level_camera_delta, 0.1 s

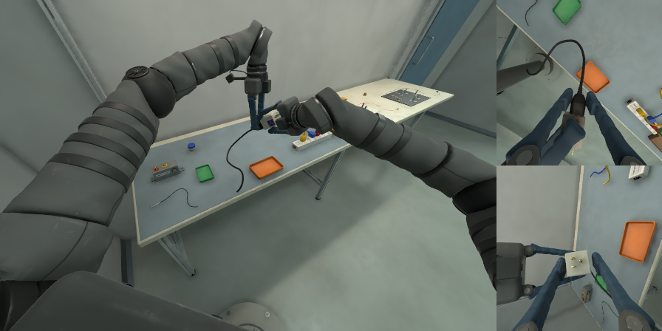R 74 295 541, -38 51 77, 49 82 -30, 54. L 35 319 564, 5 99 -11, 42 8 90, 27. Camera 589, 0 69 72, 100 0 0

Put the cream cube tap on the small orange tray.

R502497496 L500500500500500500491
